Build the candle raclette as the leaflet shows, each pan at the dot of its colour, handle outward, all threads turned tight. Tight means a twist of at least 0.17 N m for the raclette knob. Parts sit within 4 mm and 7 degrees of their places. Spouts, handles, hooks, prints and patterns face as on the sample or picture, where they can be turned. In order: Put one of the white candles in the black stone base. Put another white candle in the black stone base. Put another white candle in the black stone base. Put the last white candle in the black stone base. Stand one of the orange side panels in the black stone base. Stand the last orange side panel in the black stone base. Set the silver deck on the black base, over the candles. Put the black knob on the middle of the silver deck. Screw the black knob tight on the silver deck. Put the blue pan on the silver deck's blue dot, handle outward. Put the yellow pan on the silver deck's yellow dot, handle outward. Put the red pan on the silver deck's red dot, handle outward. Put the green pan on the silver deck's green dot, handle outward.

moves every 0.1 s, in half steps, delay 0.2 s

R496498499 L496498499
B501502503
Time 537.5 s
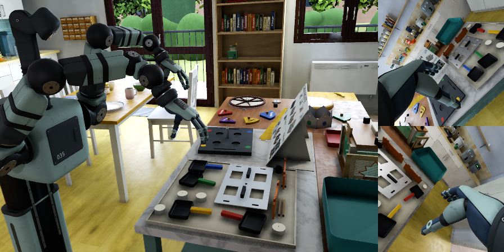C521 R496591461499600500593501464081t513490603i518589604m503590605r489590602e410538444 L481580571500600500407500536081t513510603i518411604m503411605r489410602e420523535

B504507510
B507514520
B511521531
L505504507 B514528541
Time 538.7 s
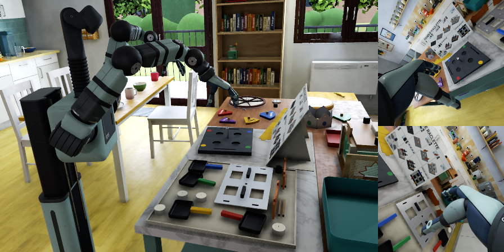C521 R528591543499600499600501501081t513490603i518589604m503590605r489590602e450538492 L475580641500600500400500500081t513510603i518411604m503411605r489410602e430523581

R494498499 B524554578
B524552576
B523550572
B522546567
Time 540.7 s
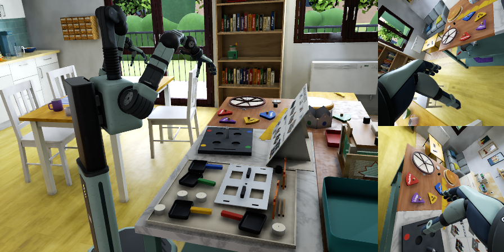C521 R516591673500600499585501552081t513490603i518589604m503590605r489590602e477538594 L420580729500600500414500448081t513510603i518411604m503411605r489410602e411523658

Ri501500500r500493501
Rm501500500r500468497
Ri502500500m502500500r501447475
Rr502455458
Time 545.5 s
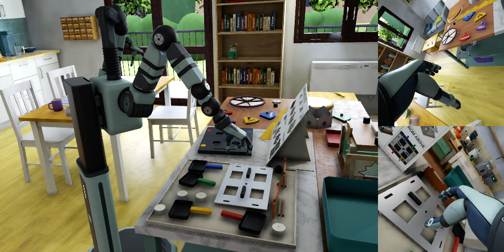C521 R538634519500600501596500471062t513502605i520576606m505576605r491534556e477528541 L420580728500600500414500448081t513510603i518411604m503411605r489410602e411523658

R421542431500518502500e544532487
R418544437500518500500e548540476
R416544444500518500500e549548466
R420542453500518500500e535546454
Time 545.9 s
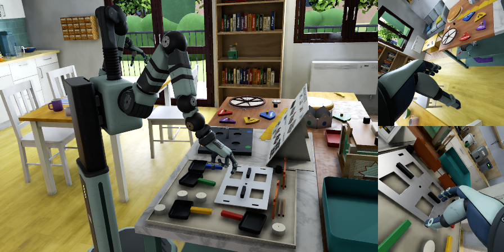C521 R521643503499600501591501459062t513502605i520576606m505576605r491534556e485533540 L420580728500600500414500448081t513510603i518411604m503411605r489410602e411523658

R431538462500516500500e513538441
R448530476500512500500e501526451
R466518486e504522472
R483508494500502500500e508514492
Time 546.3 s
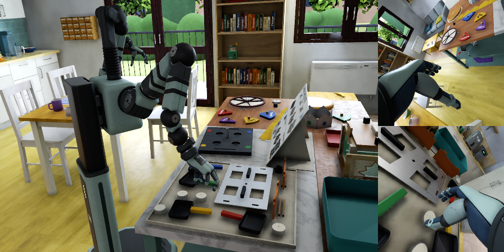C521 R506652493499600501585501447062t513502605i520576606m505576605r491534556e492542530 L420580728500600500414500448081t513510603i518411604m503411605r489410602e411523658

hold
hold
hold
hold
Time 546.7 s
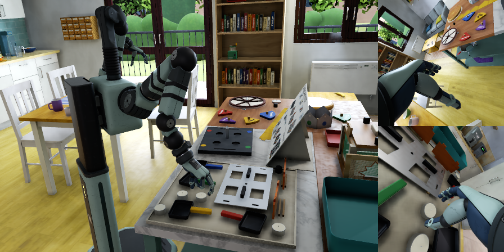C521 R503654492499600501584501446062t513502605i520576606m505576605r491534556e493546526 L420580728500600500414500448081t513510603i518411604m503411605r489410602e411523658

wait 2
R498498502
hold
R496498499
hold
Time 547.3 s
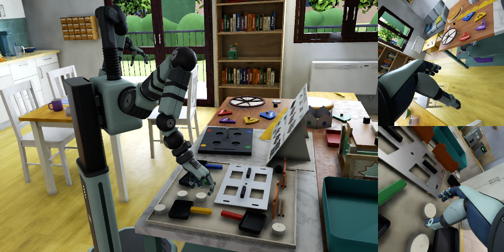C521 R503653492499600501584501446062t513502605i520576606m505576605r491534556e493545526 L420580728500600501414500448081t513510603i518411604m503411605r489410602e411523658

R498498500
hold
R498504500t500501500i500498500m500497500
R498514500498502498500t500502500i500496500m500495500
R498520498m500495500
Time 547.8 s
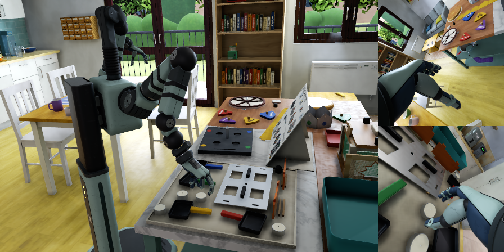C521 R503653492499600501584501446062t513502605i520576606m505576605r491534556e493545526 L420580728500600501414500448081t513510603i518411604m503411605r489410602e411523658

R498522498t500502500i500496500m500495500
R500518500t500502500i500496500m500495500
R498514502t500503500i500496500m500495500
R498510502i500496500m500495500
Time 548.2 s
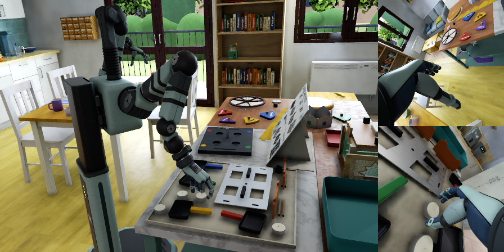C521 R503658491500600500584500445054t513504605i520572606m505570605r491534556e493548523 L420580728500600501414500448081t513510603i518411604m503411605r489410602e411523658

Rt500502500i500496500m500495500
Rt500503500i500495500m500495500
Ri500495500m500495500
Rt500503500i500494500m500495500
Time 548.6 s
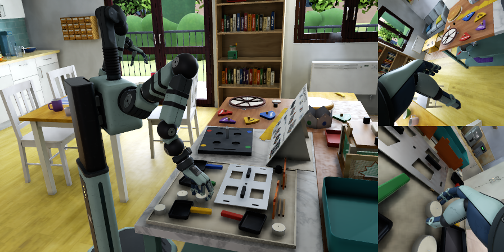C521 R503660492500600500584500445046t513507605i520567606m505564605r491534556e494550521 L420580728500600501414500448081t513510603i518411604m503411605r489410602e411523658

Rt500503500i500494500m500495500
Rt500504500i500494500m500495500
Rt500504500i500494500m500495500
Rt500500499i500494500m501500500
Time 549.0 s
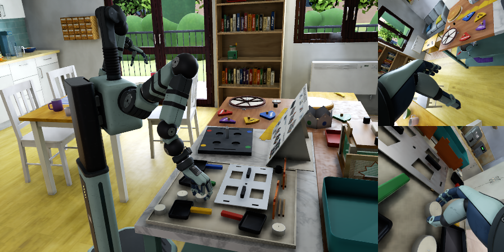C521 R503660492500600500584500445036t513510605i520559606m505558605r491534556e494550521 L420580728500600501414500448081t513510603i518411604m503411605r489410602e411523658

Rt500505499i500497499m500498499
Rt500513498i499496498m500495498r500500498
R498490500t501515498i499496498
R500474502i499495499m500495498r500500497
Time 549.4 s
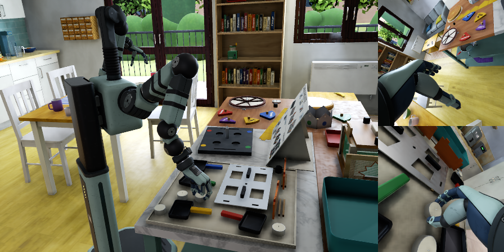C521 R503660492500600500584500445034t513510604i520556606m505556605r491534556e494550521 L420580728500600501414500448081t513510603i518411604m503411605r489410602e411523658

R511458515500496500500t501514499i499493499m500493498
R531448538500490500500r500500498
R549452558500484500500i499492498r500500498
R559464575500482500500
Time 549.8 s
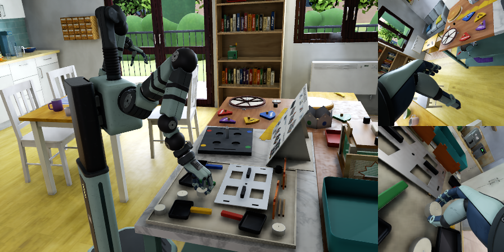C521 R505653494500600500585500447032t513512604i520557606m505556605r491534552e494546526 L420580728500600501414500448081t513510603i518411604m503411605r489410602e411523658

R564474582500480500500t501515498m499493497r500500498
R563484586500480500500
R560492587500480500500r500501498
R560494591500480498500
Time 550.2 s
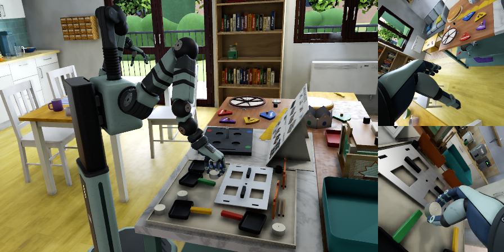C521 R519646510500600500591500459032t513511605i520556606m505556605r492534550e495540546 L420580728500600501414500448081t513510603i518411604m503411605r489410602e411523658

R557496595500480498500r500501498
R554496596500480500500t501516498
R550498595500480500500i499492498m500493498r500501499e490518592
R546498596500482500500t501517497r500501499
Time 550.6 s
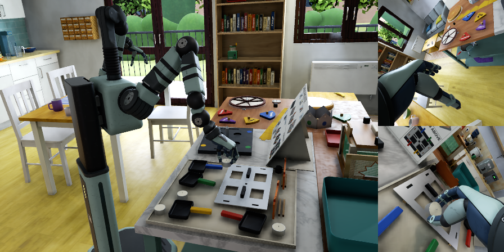C521 R532646531500600500596500474032t513511605i520556606m505555605r491535548e495541567 L420580728500600501414500448081t513510603i518411604m503411605r489410602e411523658

R543500600502482500500
R541500601502482498500m500492497
R537502600500482498500t501517497
R533502602500482500500i499491497e477504538
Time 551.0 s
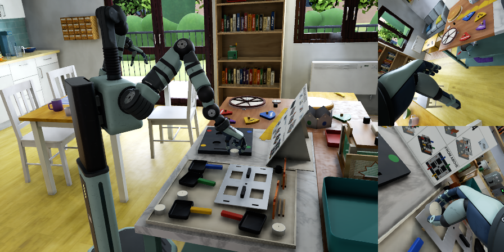C521 R542646553500600500599500488032t513512605i520556606m505556605r491536547e492544585 L420580728500600500414500448081t513510603i518411604m503411605r489410602e411523658

R530502605500482500500t501518497e482488508
R528502605500482500500m500491497e488488497
R524504604502482500500t501519497e494496501
R522504605502482498500e499504506
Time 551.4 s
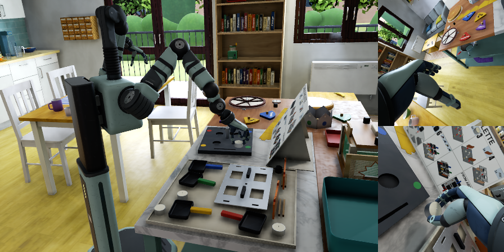C521 R549647576500600500600500501032t513512605i520556605m505556605r491536547e486545594 L420580728500600500414500448081t513510603i518411604m503411605r489410602e411523658

R517506606500482498500e503506505
R513508607500482500500e507510504
R509506607500484500500e508516510
R505508606500484500500e509520514
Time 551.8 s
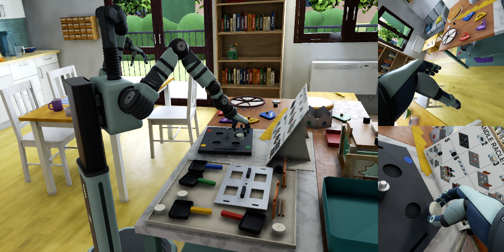C521 R553649600500600500599500515032t513512605i520556605m505556605r491536547e485545594 L420580728500600500414500448081t513510603i518411604m503411605r489410602e411523658

R500512600502484500500e511524515
R498514592502484500500e510528519
R497514569500488498500e514526511
R497516542500492498500e515522505
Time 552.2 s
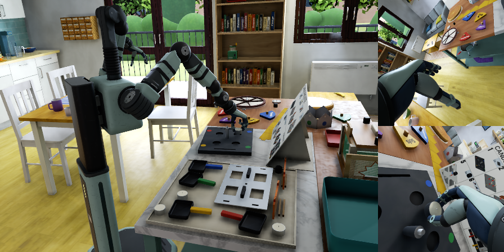C521 R554651623499600500596501527032t513512605i520556605m505556605r491536547e487549597 L420580728500600500414500448081t513510603i518411604m503411605r489410602e411523658

R498512520e511518505
hold
hold
hold
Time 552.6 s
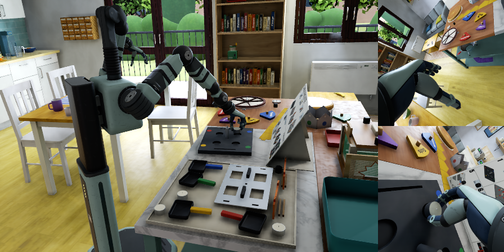C521 R554654632500600500595500532032t513512605i520556605m505556605r491536547e489553599 L420580728500600500414500448081t513510603i518411604m503411605r489410602e411523658

R500498498
hold
hold
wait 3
R499498496
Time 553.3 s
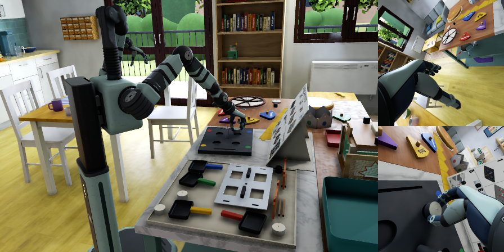C521 R554654632500600500595500532032t513512605i520556605m505556605r491536547e489553599 L420580728500600500414500448081t513510603i518411604m503411605r489410602e411523658

hold
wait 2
R501506496500500502500
R503514497
R503518497
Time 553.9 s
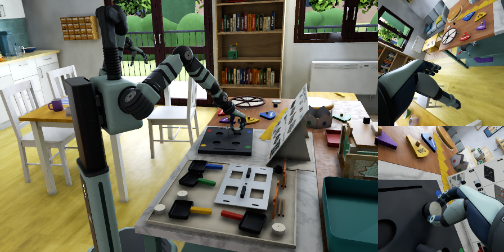C521 R554654632500600500595500532032t513512605i520556605m505556605r491536547e489553599 L420580728500600500414500448081t513510603i518411604m503411605r489410602e411523658

R500516498
R498514498
R497512497
R498506498
